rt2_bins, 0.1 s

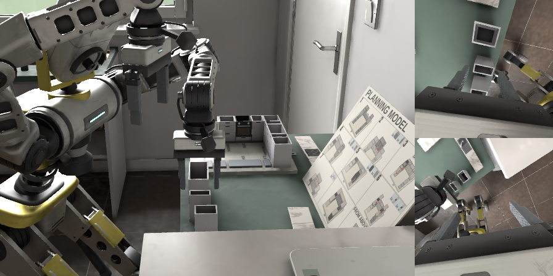R 368 -238 329, 0 0 -100, 0 -100 0, 110. L 411 -85 98, 0 0 -100, -95 -32 0, 64. Base. Camera 738 -1050 648, -28 87 -40, 95 30 0

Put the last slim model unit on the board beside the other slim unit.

0 128 128 128 128 128 128 0 128 128 125 128 128 128 106 128 128 128
